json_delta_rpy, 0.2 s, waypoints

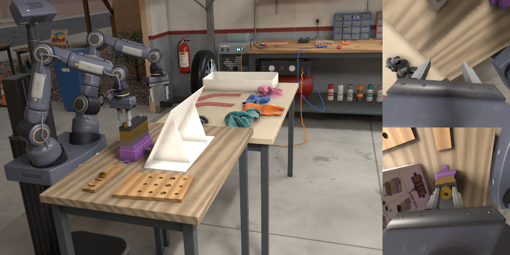R 416 -27 177, 0 0 -100, -100 8 0, 28. L 398 376 181, 0 0 -100, -71 -71 0, 74. Base. Camera 1300 -1497 723, -34 88 -33, 94 34 -6

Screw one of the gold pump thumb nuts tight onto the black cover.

{"right": {"position": {"x": -0.2, "y": -0.5, "z": 0.5}, "rotation": {"roll": -0.1, "pitch": 0.0, "yaw": -9.5}, "grip": 0.17}, "left": {"position": {"x": 0.1, "y": 0.0, "z": -0.1}}, "base": {"forward": 0.0, "left": -0.2, "turn_left": 0.0}}
